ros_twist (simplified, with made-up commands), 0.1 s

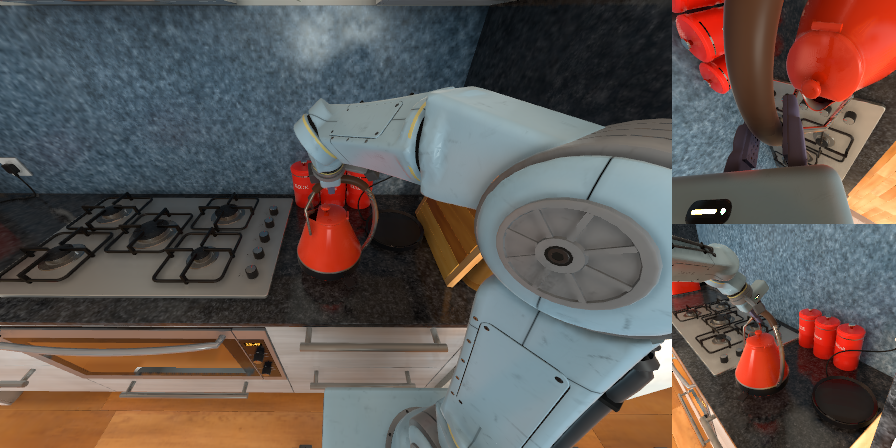R 501 199 1196, 52 -3 -85, -85 -11 -52, 21. Camera 26 186 1487, 76 0 -65, 0 -100 0

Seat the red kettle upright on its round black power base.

twist: {linear: {x: 0.112, y: -0.170, z: -0.001}, angular: {x: -0.04, y: -0.02, z: -0.19}}
gripper: {position: 0.001}
